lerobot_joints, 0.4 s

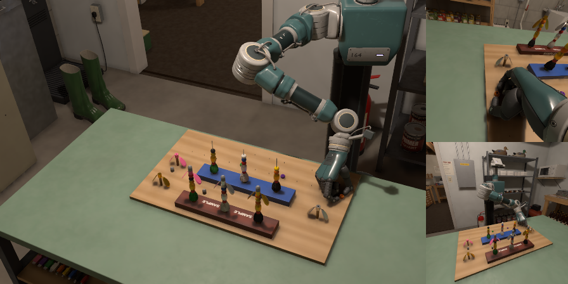R joints 93 37 -115 108 -144 71 -35, 601 -83 11, 32 32 -89, 71 -71 0, 10, tips 17 29 106, 18 65 108, 6 43 74, -10 40 66, -21 39 59. Torso joints 622. Base. Camera 1659 -247 1054, -77 -14 -62, -13 99 -6
{"j1.pos": 92.6, "j2.pos": 36.5, "j3.pos": -115.3, "j4.pos": 108.2, "j5.pos": -143.8, "j6.pos": 71.3, "j7.pos": -35.2, "grip.pos": 10, "thumb_x.pos": 17.4, "thumb_y.pos": 29.0, "thumb_z.pos": 106.5, "index_x.pos": 17.8, "index_y.pos": 64.7, "index_z.pos": 107.7, "middle_x.pos": 6.3, "middle_y.pos": 43.3, "middle_z.pos": 73.8, "ring_x.pos": -10.1, "ring_y.pos": 39.8, "ring_z.pos": 66.2, "little_x.pos": -21.2, "little_y.pos": 39.2, "little_z.pos": 59.3, "t1.pos": 622.2, "forward.pos": 0.0, "left.pos": 0.0, "turn_left.pos": 0.0}

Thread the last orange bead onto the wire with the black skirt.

{"j1.pos": 92.3, "j2.pos": 36.5, "j3.pos": -115.4, "j4.pos": 108.0, "j5.pos": -144.2, "j6.pos": 71.1, "j7.pos": -35.0, "grip.pos": 4, "thumb_x.pos": 16.9, "thumb_y.pos": 32.3, "thumb_z.pos": 106.3, "index_x.pos": 18.1, "index_y.pos": 56.9, "index_z.pos": 107.8, "middle_x.pos": 6.3, "middle_y.pos": 43.3, "middle_z.pos": 73.7, "ring_x.pos": -10.2, "ring_y.pos": 39.9, "ring_z.pos": 66.2, "little_x.pos": -20.9, "little_y.pos": 39.1, "little_z.pos": 59.3, "t1.pos": 622.3, "forward.pos": 0.0, "left.pos": 0.0, "turn_left.pos": 0.0}
